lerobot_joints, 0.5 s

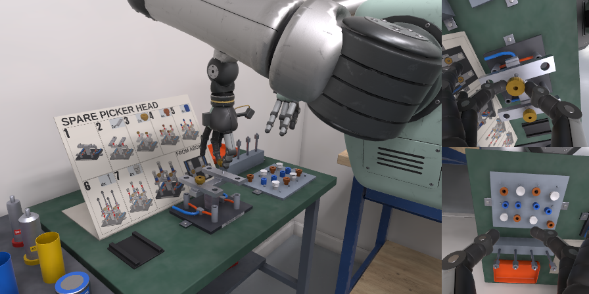R joints 133 50 -132 120 -71 18 55, 464 -294 176, 1 0 -100, -14 99 0, 42, tips 0 -32 145, 23 102 130, 0 29 146, -23 102 130. L joints 110 7 -110 96 -70 18 156, 496 -17 136, 0 -2 -100, -93 38 -1, 21, tips 0 21 145, 23 -77 145, 0 -18 146, -23 -77 145. Torso joints 760. Base. Camera -47 613 463, 62 -71 -33, -75 -66 2
{"right_j1.pos": 132.5, "right_j2.pos": 50.5, "right_j3.pos": -132.2, "right_j4.pos": 119.6, "right_j5.pos": -71.0, "right_j6.pos": 18.1, "right_j7.pos": 54.7, "right_grip.pos": 34, "right_thumb_x.pos": 0.0, "right_thumb_y.pos": -31.5, "right_thumb_z.pos": 144.6, "right_index_x.pos": 23.0, "right_index_y.pos": 101.6, "right_index_z.pos": 130.2, "right_middle_x.pos": 0.0, "right_middle_y.pos": 28.6, "right_middle_z.pos": 146.2, "right_ring_x.pos": -23.0, "right_ring_y.pos": 101.6, "right_ring_z.pos": 130.2, "left_j1.pos": 110.0, "left_j2.pos": 7.5, "left_j3.pos": -110.1, "left_j4.pos": 96.2, "left_j5.pos": -69.5, "left_j6.pos": 17.7, "left_j7.pos": 156.4, "left_grip.pos": 17, "left_thumb_x.pos": 0.0, "left_thumb_y.pos": 20.7, "left_thumb_z.pos": 144.6, "left_index_x.pos": 23.0, "left_index_y.pos": -77.1, "left_index_z.pos": 144.7, "left_middle_x.pos": 0.0, "left_middle_y.pos": -18.2, "left_middle_z.pos": 146.1, "left_ring_x.pos": -23.0, "left_ring_y.pos": -77.3, "left_ring_z.pos": 144.9, "t1.pos": 760.0, "forward.pos": 0.0, "left.pos": 0.0, "turn_left.pos": 0.0}

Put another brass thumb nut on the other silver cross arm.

{"right_j1.pos": 132.5, "right_j2.pos": 50.5, "right_j3.pos": -132.2, "right_j4.pos": 119.6, "right_j5.pos": -71.0, "right_j6.pos": 18.1, "right_j7.pos": 54.7, "right_grip.pos": 34, "right_thumb_x.pos": 0.0, "right_thumb_y.pos": -31.1, "right_thumb_z.pos": 144.5, "right_index_x.pos": 23.0, "right_index_y.pos": 103.3, "right_index_z.pos": 129.3, "right_middle_x.pos": 0.0, "right_middle_y.pos": 28.1, "right_middle_z.pos": 146.5, "right_ring_x.pos": -23.0, "right_ring_y.pos": 103.3, "right_ring_z.pos": 129.3, "left_j1.pos": 108.8, "left_j2.pos": 7.5, "left_j3.pos": -110.5, "left_j4.pos": 96.4, "left_j5.pos": -68.8, "left_j6.pos": 16.0, "left_j7.pos": 156.6, "left_grip.pos": 5, "left_thumb_x.pos": 0.0, "left_thumb_y.pos": 13.6, "left_thumb_z.pos": 141.8, "left_index_x.pos": 23.0, "left_index_y.pos": -77.2, "left_index_z.pos": 144.7, "left_middle_x.pos": 0.0, "left_middle_y.pos": -6.5, "left_middle_z.pos": 142.0, "left_ring_x.pos": -23.0, "left_ring_y.pos": -78.1, "left_ring_z.pos": 144.9, "t1.pos": 760.0, "forward.pos": 0.0, "left.pos": -0.1, "turn_left.pos": 0.0}
